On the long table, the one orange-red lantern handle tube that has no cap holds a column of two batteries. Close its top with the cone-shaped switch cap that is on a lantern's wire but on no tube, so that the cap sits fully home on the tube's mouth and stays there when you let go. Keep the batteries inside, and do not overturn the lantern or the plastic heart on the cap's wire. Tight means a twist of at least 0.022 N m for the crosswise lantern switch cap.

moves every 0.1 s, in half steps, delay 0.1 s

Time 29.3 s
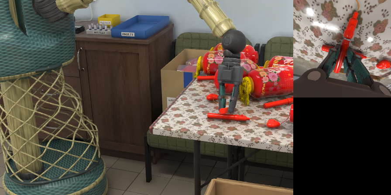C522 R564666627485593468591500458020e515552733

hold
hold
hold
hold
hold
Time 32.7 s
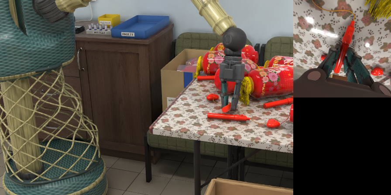C522 R568667636490597478591500458020e513548731

R500500504502500499500
hold
hold
hold
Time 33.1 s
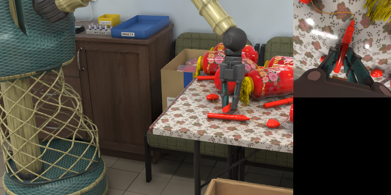C522 R568667637490597480591500458020e513547730

R499492503
R499488503
R498482501
R498478501
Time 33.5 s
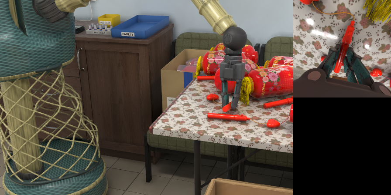C522 R568666637490597480591500458020e513547731

R499480503
R498486501
hold
hold
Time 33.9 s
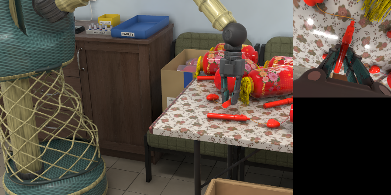C522 R568663637490597480591500458020e512544731

hold
R499496503
hold
Re509512515
Re520528532
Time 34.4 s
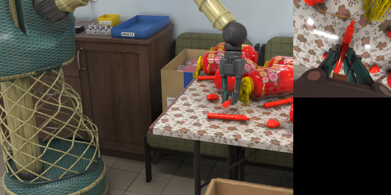C522 R568663637490597480591500458020e512544731

R499500503e523538542
Re523542542
Re522544540
R497498499e521548539
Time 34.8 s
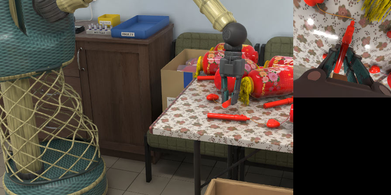C522 R568663637490597480591500458020e516552739

Re520550537
Re519554535
Re518558533
R498500501e516560530
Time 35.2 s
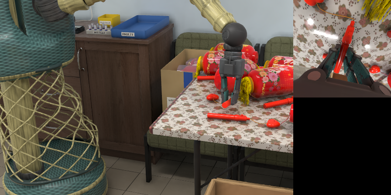C522 R568663637490597480591500458020e521563748

Re513562529
Re511564526
R497498499e509566523
Re509572518
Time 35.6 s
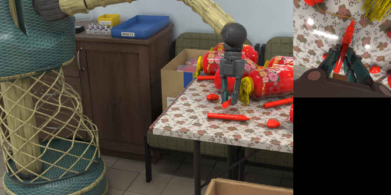C522 R568663637490597480591500458020e524576754

R498500501e505568516
Re502544508
hold
hold
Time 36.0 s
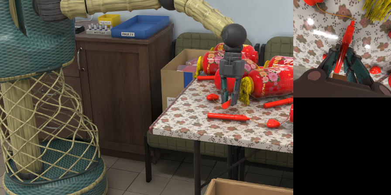C522 R568663637491597480591500458020e525590758

hold
hold
R498494501500498500500
R496490500500496500500
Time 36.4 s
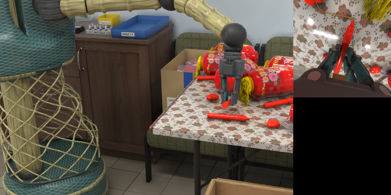C522 R568663637491597480591500458020e525590758

R493488500498492501500
R491488501497488502500
R488490500495482503500
R486490499494478501500e500500526
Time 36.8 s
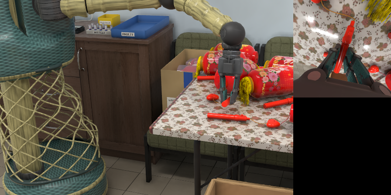C522 R567661637491597478593500463020e525588759

R483490499494474501500
R479492501492470502500
R478494502492468502500
R476496503494466501500e498484527
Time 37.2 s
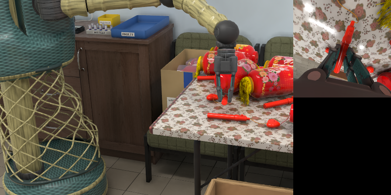C522 R564660636495596472598500483020e525587764

R477498505496466500500e499486524
R478500506497466499500e497476518
R478500506499466498500e497470511
R476500507500466496500e496462505
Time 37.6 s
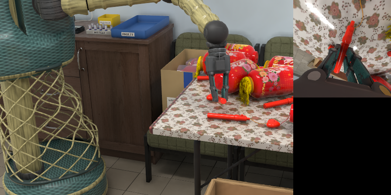C522 R559659637503595468600500508020e524582769

R479500508501466490500e494450499
R479502508503468486500e494452490
R481500507505470485500
R481500507507470484500
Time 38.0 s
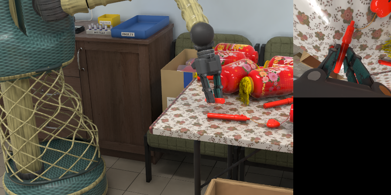C522 R554660638517594471594493533020e523573769

R483500506508472483500
R484502508510472482500e491456454
R484502508512472481500e490462450
R484502508512472481500e488464439
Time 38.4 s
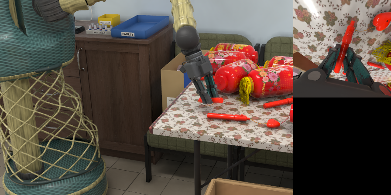C522 R550661640534592482583479552020e521562761

R483502506512474481500e486468436
R485502507514474480500e486474431
R485502507516474481500e485480425
R483502506516474481500e483484426
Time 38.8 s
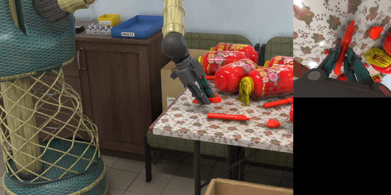C522 R547662641550587499566462565020e519554748

R484504508516474483500
R484504508516476483500
R485502507515478486500
R486502504513480490500
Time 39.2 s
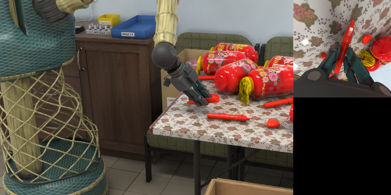C522 R544663643559578520547447571020e515552732

R490502506509484492500
R493502507507488493500e495508473
R491502505502492496500
R493502504502494499500
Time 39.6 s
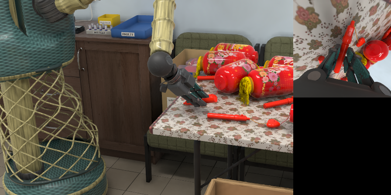C522 R542665644561572533534439571020e512552723

hold
hold
hold
hold
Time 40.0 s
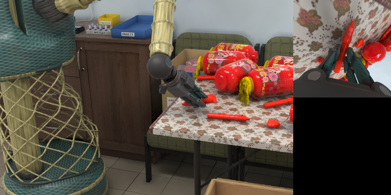C522 R541665644561571535532438571020e512553722

hold
hold
hold
hold
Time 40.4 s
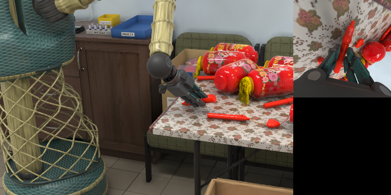C522 R541665644561571535532438572020e512553722

R500502500
R500502500
hold
hold
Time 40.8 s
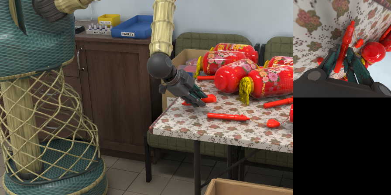C522 R541665644561571535532438572020e512553722

hold
hold
hold
R498500504
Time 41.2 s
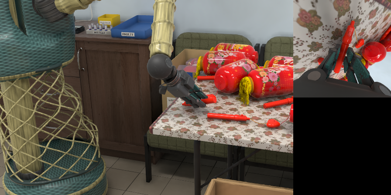C522 R541665644561571535532438572020e512553722

R499502503
R498504501
R498506501
R498506501
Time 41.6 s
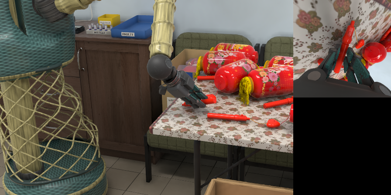C522 R541666644561571535532438572020e512553722

R500506500
R500500500
hold
hold
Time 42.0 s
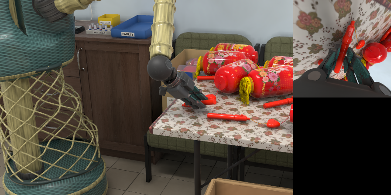C522 R541667644560571535532438571020e512554721

hold
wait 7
R500498500496500500500
R498500501491504505500
R499500503486508511500
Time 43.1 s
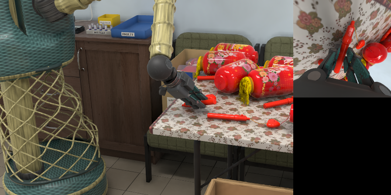C522 R541667644560572535532438572020e512554721

R499498503477510516500
R500498504472510519500
R500500504471512522500
R499500503471512522500
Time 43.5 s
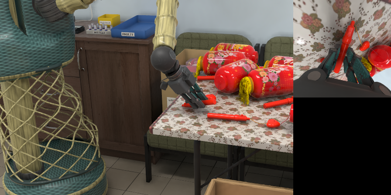C522 R541666645553582520543454577020e516554735

R501500502471512522500
R501502502470512523500
R502502503470512523500
R501502502471512522500
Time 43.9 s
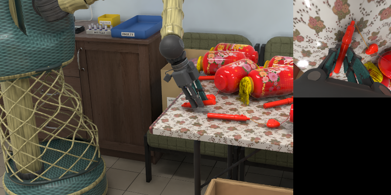C522 R541666645538592498557478580020e520559754

R501502502471512522500
R501502502470512521500
R502502503470512521500
R502502503470514521500
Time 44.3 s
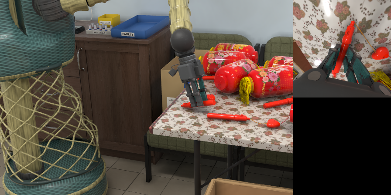C522 R541666645521595475565506576020e522569772

R502504503471514522500
R501504502471512522500
R501504502471512522500
R501504502470512521500
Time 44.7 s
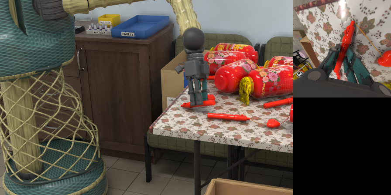C522 R542666646501589455568532565020e522585787

R503504501472510519500
R503504501479508515500
R501502502485506509500
R500502500490504504500
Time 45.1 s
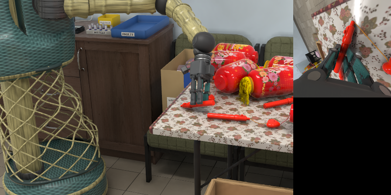C522 R542666646484578440566554552020e520604796

hold
hold
hold
R499496498499502498500
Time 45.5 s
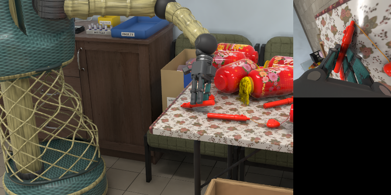C522 R542666646481575437566557549020e519608797

R498492497501504497500
R497490499507500493500e505476492
R498488501516494488500e509442485
R497490499526488477500e514410466
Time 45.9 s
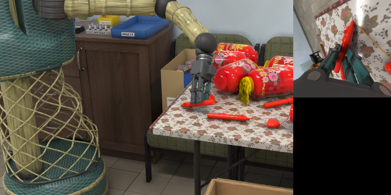C522 R542665646482577439568555549020e520606796

R496494498537482468500e516374441
R496496498547478462500e514378416
R497498499554476458500e508388387
R501494497556474454500e499378353
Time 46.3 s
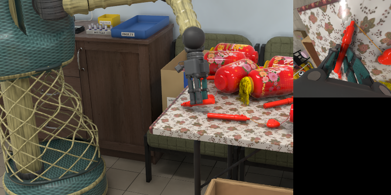C522 R541665645507591460569524568020e523583784

R498496497558474453500
R495498496556474454500e474408316
R498500497554476455500
R499502498549478461500e461466336
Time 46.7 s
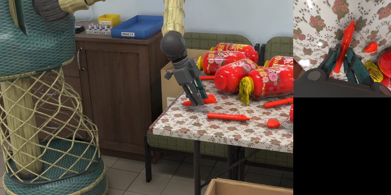C522 R541664645543590504553471580020e520559751

R498504497536482471500
R497504499523488481500
R498504504513494490500
R498504504
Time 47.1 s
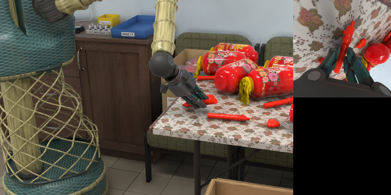C522 R542666644559573534533440573020e513555724

hold
hold
hold
R496498505
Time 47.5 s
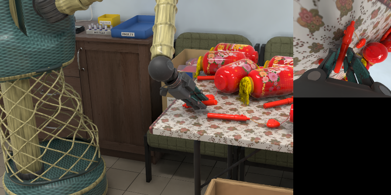C522 R541667644560571536532437571020e513554723

R499500503
R500502500496502505500
R500504500491504508500
R501504502484508512500
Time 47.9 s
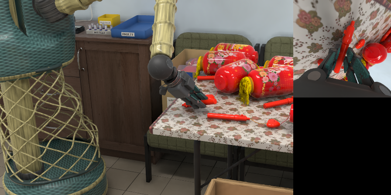C522 R541667644559573535533439572020e513554724

R500504500478510518500
R501502502474512523500
R501502502474512523500
R501502502473512521500
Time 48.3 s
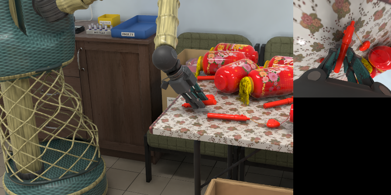C522 R541667645551584519545455578020e517556737

R501502502471512522500
R502502503470512523500
R502502503470514523500
R502502503470514521500
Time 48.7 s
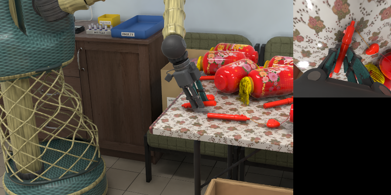C522 R542667645536593497558481579020e521561756

R502502503470512521500
R502502503471512522500
R502504503471512522500
R502504503471512522500
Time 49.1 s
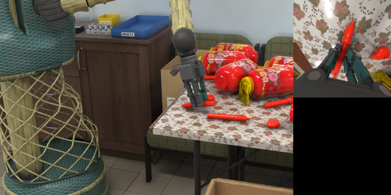C522 R542667645518595474566508575020e523572774

R499502503470514521500
R499504503472514519500
R501504502473512521500
R501504502473512521500
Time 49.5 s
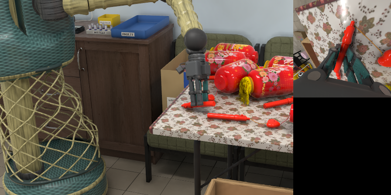C522 R542667646499589454569534564020e522588788

R501504502474510518500
R501504502481508514500
R500504500488506507500
R500504500492502502500
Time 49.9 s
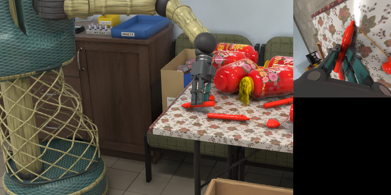C522 R543667646482578440567554551020e520606795

hold
R500502500499500498500
hold
R497502499
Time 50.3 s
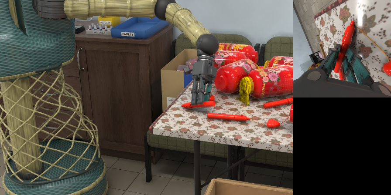C522 R543667646480576438566557549020e519609796

R497498499
R497492499501502497500
R497486499507498493500e504472495
R498484501517494485500e509442485
